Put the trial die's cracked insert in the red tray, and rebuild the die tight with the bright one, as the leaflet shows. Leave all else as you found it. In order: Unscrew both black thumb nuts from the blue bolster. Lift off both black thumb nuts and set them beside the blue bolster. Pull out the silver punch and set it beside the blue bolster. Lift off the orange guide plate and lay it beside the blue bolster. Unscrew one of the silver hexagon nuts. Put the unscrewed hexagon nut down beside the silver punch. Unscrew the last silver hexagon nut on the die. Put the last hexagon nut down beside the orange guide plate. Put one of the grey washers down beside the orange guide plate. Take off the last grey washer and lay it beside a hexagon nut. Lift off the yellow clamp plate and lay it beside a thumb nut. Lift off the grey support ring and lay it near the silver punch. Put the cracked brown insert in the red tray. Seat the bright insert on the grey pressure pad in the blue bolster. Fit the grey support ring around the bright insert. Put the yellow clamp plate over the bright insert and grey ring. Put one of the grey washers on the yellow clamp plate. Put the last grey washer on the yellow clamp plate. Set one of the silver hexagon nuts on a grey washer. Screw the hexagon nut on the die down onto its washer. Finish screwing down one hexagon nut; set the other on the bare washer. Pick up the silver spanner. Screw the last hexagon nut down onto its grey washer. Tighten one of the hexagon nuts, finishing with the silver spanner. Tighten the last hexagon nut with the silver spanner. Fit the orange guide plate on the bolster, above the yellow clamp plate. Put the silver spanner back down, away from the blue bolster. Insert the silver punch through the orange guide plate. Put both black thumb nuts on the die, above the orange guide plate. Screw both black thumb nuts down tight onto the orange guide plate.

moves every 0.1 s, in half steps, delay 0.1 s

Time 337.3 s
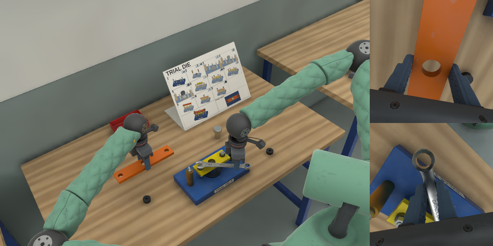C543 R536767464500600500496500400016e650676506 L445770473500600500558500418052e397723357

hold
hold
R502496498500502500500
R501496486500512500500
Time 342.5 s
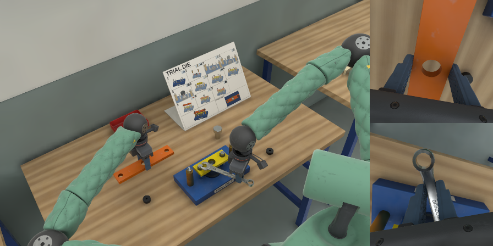C543 R539767451500600500462500407016e643668502 L445770473500600500558500418052e397723357

R515496579502444500500e547550520
R506496548502466500500e521530513
hold
hold
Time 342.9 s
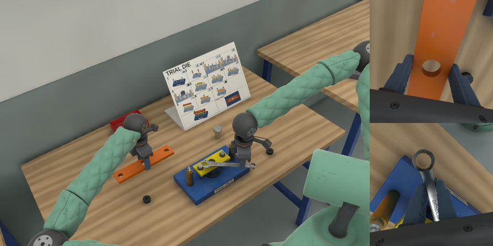C543 R542767465500600500496500400016e656677506 L445770473500600500558500418052e397723356

R502496498
hold
R504496500
R504496498
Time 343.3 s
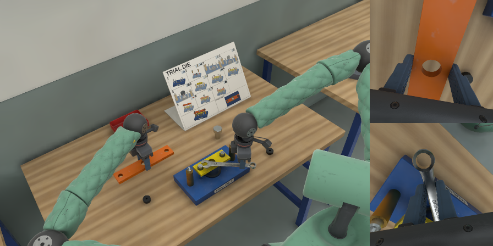C543 R542767465500600500496500400016e656677506 L445770473500600500558500418052e397723357

R504500498
R502506498
R502508498
hold
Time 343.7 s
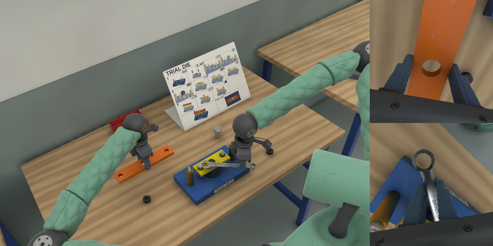C543 R542769465500600500496500400016e656677506 L445770473500600500558500418052e397723357

hold
R504492498
R504488498
R502486498
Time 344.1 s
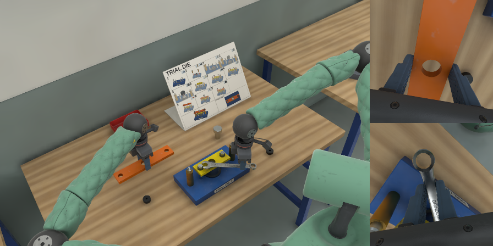C543 R543768465500600500496500400016e656677506 L445770473500600500558500418052e397723357

R500490498
R498494498
R496496498
R494496498
